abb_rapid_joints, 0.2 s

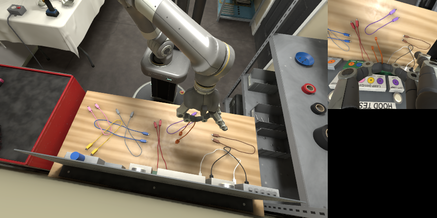R joints 39 26 93 99 -57 89 -73, 483 276 1099, 16 9 -98, -27 96 4, 0, tips 0 -11 158, 30 94 177, 0 7 161, -30 107 171. Torso joints 644. Base. Camera 760 216 1666, -45 -11 -89, -30 95 3
MoveAbsJ [38.8,26.1,93.3,98.6,-57.4,88.9,-72.8], vmax, fine, tool0;
g_MoveTo 0.0;
Set_thumb [0.0,-10.6,158.0];
Set_index [30.3,94.1,176.5];
Set_middle [0.0,6.7,160.6];
Set_ring [-30.3,106.7,171.2];
Set_torso [644.4];
Set_base [0.0,0.0,0.0];

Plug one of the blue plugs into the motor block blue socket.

Set_thumb [0.0,0.9,150.4];
Set_index [30.3,94.8,176.5];
Set_middle [0.0,-11.3,148.5];
Set_ring [-30.3,107.3,170.6];
Set_base [-0.1,0.0,0.0];
